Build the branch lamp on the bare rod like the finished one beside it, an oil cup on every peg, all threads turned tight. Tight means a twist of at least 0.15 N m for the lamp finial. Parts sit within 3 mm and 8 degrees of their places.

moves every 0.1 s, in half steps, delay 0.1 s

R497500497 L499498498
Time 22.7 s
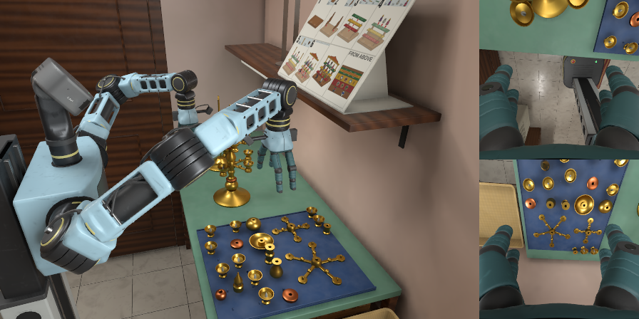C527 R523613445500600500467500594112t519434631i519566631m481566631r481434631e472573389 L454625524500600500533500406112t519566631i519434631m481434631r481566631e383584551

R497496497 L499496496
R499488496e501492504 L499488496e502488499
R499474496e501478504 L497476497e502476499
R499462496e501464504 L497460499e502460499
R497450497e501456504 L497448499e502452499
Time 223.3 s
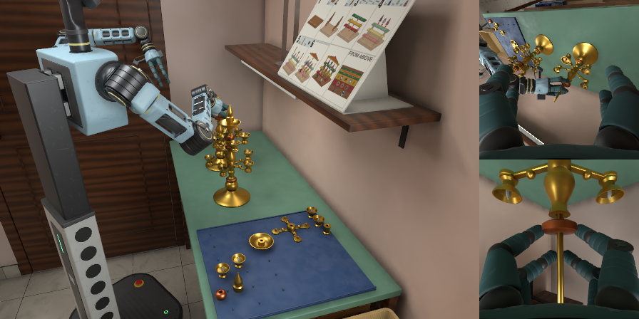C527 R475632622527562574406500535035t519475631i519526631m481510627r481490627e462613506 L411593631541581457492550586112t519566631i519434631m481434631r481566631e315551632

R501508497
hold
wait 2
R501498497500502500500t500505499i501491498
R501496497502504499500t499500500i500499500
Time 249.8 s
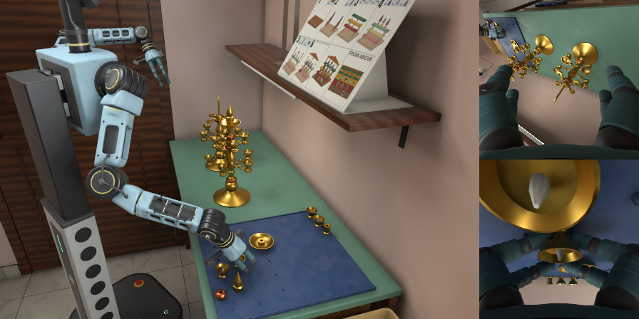C527 R502694450542587528444500583017t519484609i519518609m481513609r481487609e409620447 L411593630541581457492550586112t519566631i519434631m481434631r481566631e315551632

R499452504m500496497
R501428525499498503500e485490493
R504410547499496504500i500492496
R507402574498492505500
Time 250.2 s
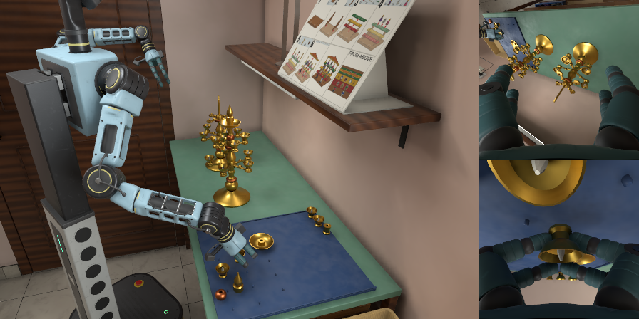C527 R503688452542587527444501583015t519486609i519517609m481508605r481492606e407619446 L411593630541581457492550586112t519566631i519434631m481434631r481566631e315551632

R511400590498490505500
R512402600498488505500
R512404606499488504500e533506499
R512406606499486503500e546510503
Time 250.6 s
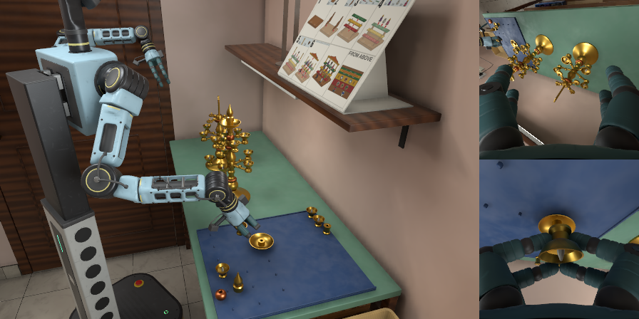C527 R504671465538589527440501580015t519486609i519517609m481508605r481492605e407618444 L411593631541581457492550586112t519566631i519434631m481434631r481566631e315551632

R511408609501484502500
R511406607502482499500
R510404605504480499500
R507400602505476496500
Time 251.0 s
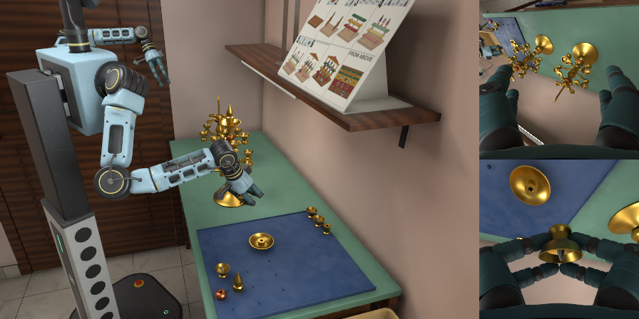C527 R506655484534589529434501575015t519486609i519517609m481508605r481492605e416619444 L411593631541581457492550586112t519566631i519434631m481434631r481566631e315551632

R505398598507476495500
R505396596510474492500e581500518
R504394594512472492500e583498523
R503392590514472491500e584496527
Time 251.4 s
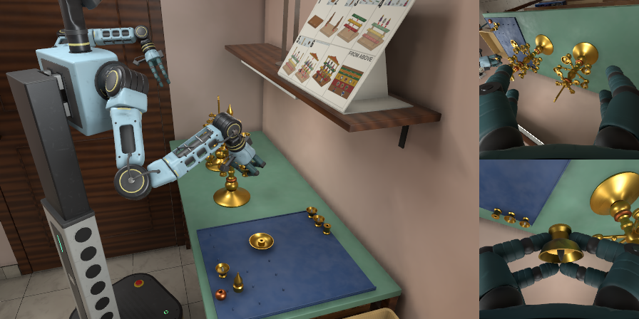C527 R508638501532587536425501566015t519486609i519517609m481508605r481492605e429619445 L411593630541581457492550586112t519566631i519434631m481434631r481566631e315551632

R498392590516472490500
R498392588518472491500
R494392589518472491500
R492392590518474491500
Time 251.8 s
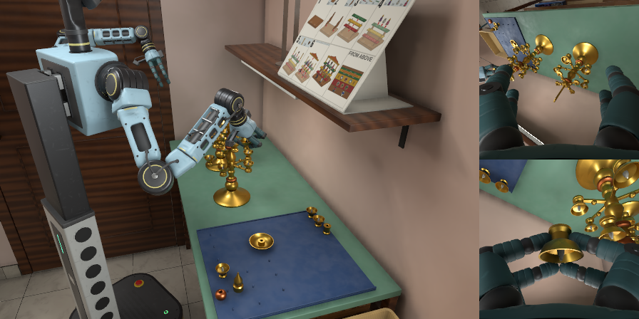C527 R508620517530582548415500553015t519486609i519517609m481508605r481492605e443618450 L411593631541581457492550586112t519566631i519434631m481434631r481566631e315551632

R491396593518476491500
R486400598516480492500e584466551
R482408604515486495500e580464558
R473424614511492496500e575464567
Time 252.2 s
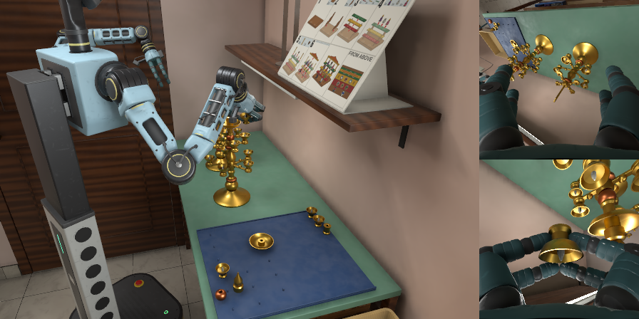C527 R507602533526576559408501540015t519486609i519517609m481508605r481492605e458612456 L411593630541581457492550586112t519566631i519434631m481434631r481566631e315551632

R465444621509498497500e565468574
R453474623506504498500e549480578
R442502623504508501500e530496583
R434532617503510501500e510510581
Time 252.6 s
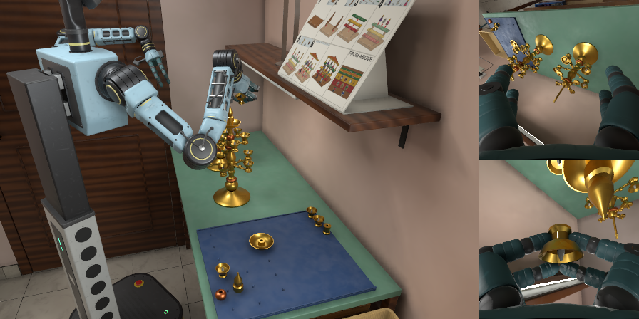C527 R502592554527573563408501538015t519486609i519517609m481508605r481492605e470606468 L411593631541581457492550586112t519566631i519434631m481434631r481566631e315551632

R429552610501510502500e492522579
R428568600499512503500e480528575
R426578595497512503500e474530575
R427584592495512504500e470530577
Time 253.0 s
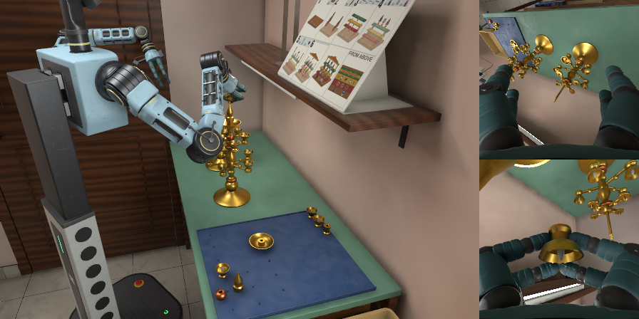C527 R491599573530574560410500545015t519486609i519517609m481508605r481492605e471609481 L411593631541581457492550586112t519566631i519434631m481434631r481566631e315551632

R427584592491510505500e466526582
R430582595487510507500
R431578599486508509500
R434572606483506511500
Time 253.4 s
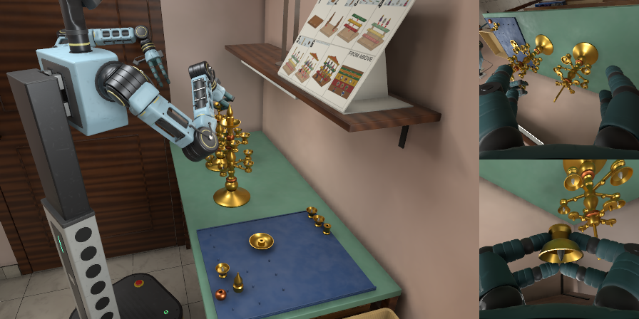C527 R480614589532577554414500551015t519486609i519517609m481508605r481492605e466613495 L411593631541581457492550586112t519566631i519434631m481434631r481566631e315551632

R439564609481504513500
R452556602483502511500
R463548587488500508500
R477538561
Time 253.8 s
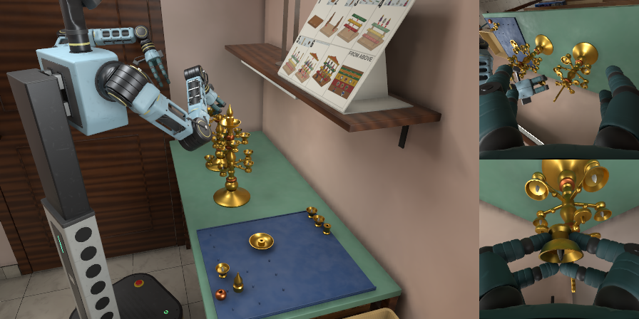C527 R470625607529585544416500554015t519486609i519517609m481508605r481492605e460611513 L411593631541581457492550586112t519566631i519434631m481434631r481566631e315551632

R486530537
R493520515
hold
hold
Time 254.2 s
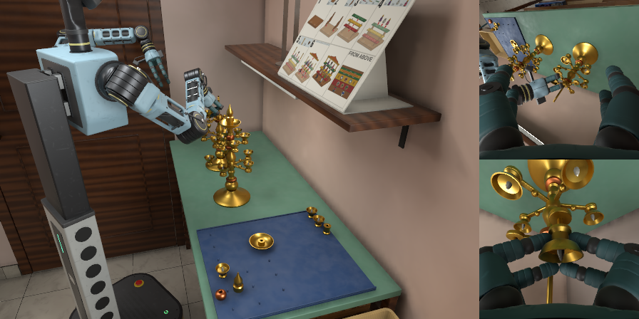C527 R467631616527587542416501554015t519486609i519517609m481508605r481492605e456609520 L411593631541581457492550586112t519566631i519434631m481434631r481566631e315551632

hold
hold
hold
R501498496t500504498i500492494
R502498495
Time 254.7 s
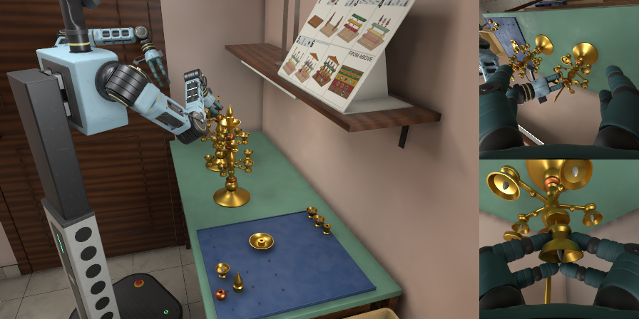C527 R467632616527586542415500553015t519486609i519517609m481508605r481492605e456610520 L411593631541581457492550586112t519566631i519434631m481434631r481566631e315551632

hold
hold
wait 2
R501500496
R501506496
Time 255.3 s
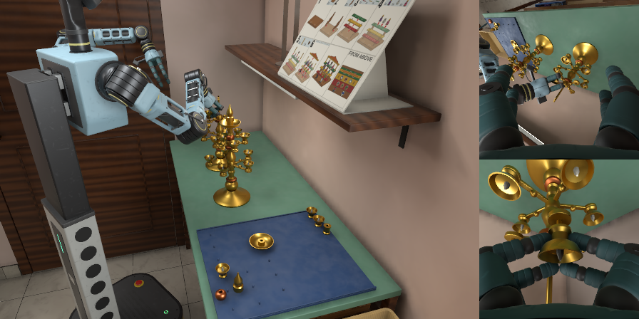C527 R467632616527586542415500553015t519486609i519517609m481508605r481492605e456610520 L411593631541581457492550586112t519566631i519434631m481434631r481566631e315551632

R501512496
R501514496
R501514497
R501510497
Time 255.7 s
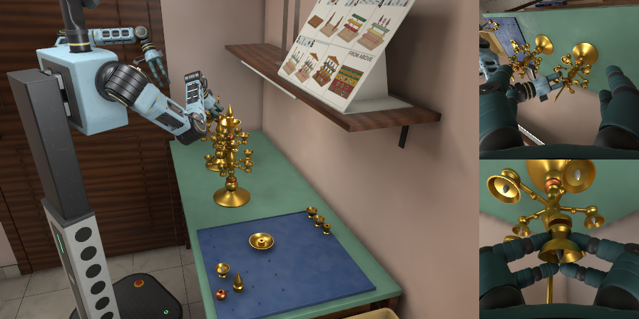C527 R467634616527586542415500553015t519486609i519517609m481508605r481492605e456610520 L411593631541581457492550586112t519566631i519434631m481434631r481566631e315551632

R501508497
hold
hold
R499500496
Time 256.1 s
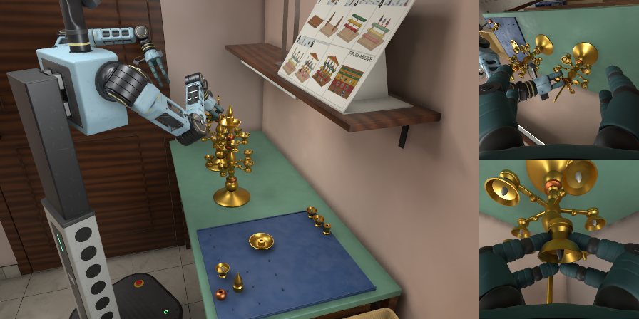C527 R468635616527586542415500553015t519486609i519517609m481508605r481492605e456611519 L411593631541581457492550586112t519566631i519434631m481434631r481566631e315551632

hold
hold
R497500499500508500500
R497498503500516500500
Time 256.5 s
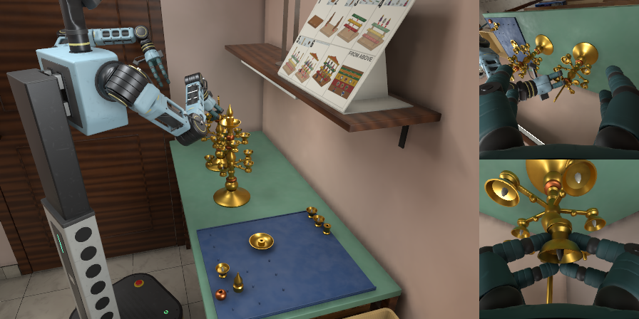C527 R467635616527586542416500554015t519486609i519517609m481508605r481492605e456611519 L411593631541581457492550586112t519566631i519434631m481434631r481566631e315551632

R494498506500522500500
R493498509500526500500
R491500510500528500500i500493496
R493500511500530500500
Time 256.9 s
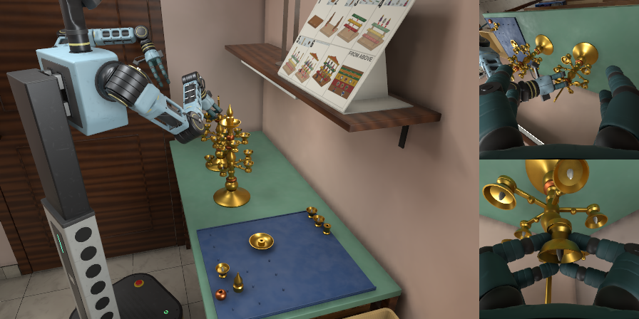C527 R467635617532587538423500564015t519486609i519517609m481508605r481492605e453610522 L411593631541581457492550586112t519566631i519434631m481434631r481566631e315551632

R493500511500530500500
R495500510500530500500
R497498510502526499500
R498498507502520499500
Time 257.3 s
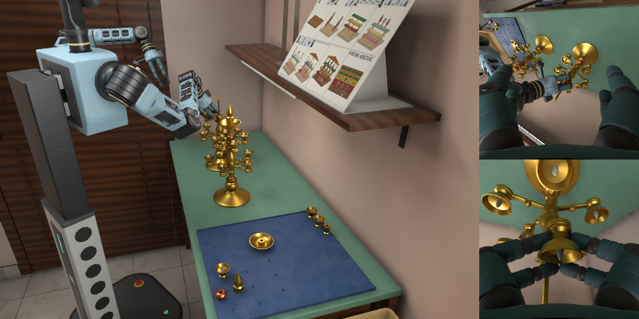C527 R466635619538587532436501577015t519486609i519517609m481508605r481492605e450608527 L411593631541581457492550586112t519566631i519434631m481434631r481566631e315551632

R499498503502512499500
R500500500500506500500
R499500498
hold
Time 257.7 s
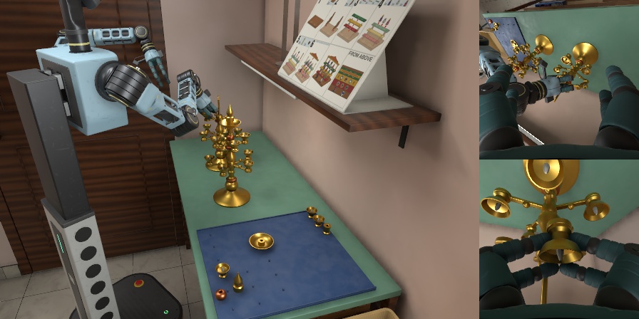C527 R466635620541587529442500581015t519486609i519517609m481508605r481492605e448607530 L411593631541581457492550586112t519566631i519434631m481434631r481566631e315551632

hold
R501498497500502500500t500502499i500496498
R501498496500504500500t500500499i500499500
R501498496500506500500t500498500i500502500m500502500r500498500
R501498496502506499500t500496500i500504500m500505500r500495500
